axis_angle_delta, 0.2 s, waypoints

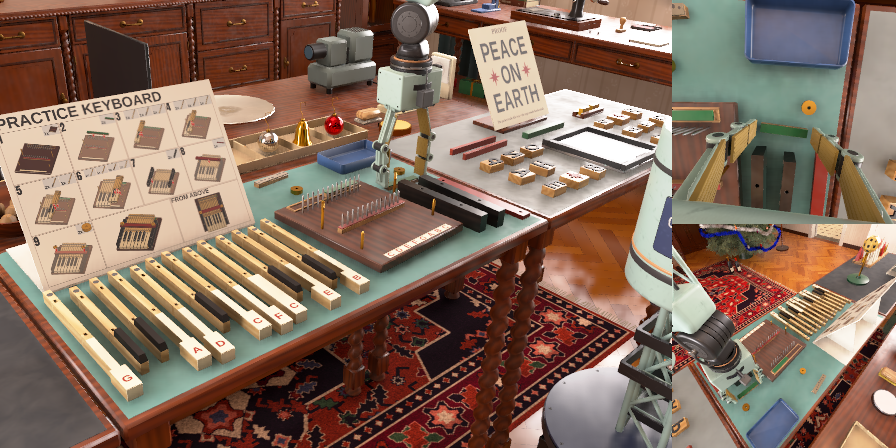R 330 -572 34, 0 0 -100, -100 7 0, 106. Base. Camera 1409 386 624, -60 -66 -45, -75 66 3

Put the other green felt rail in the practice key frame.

position: 0.0 0.0 -0.5; rotation: -0.90 -0.44 -0.03 0.2
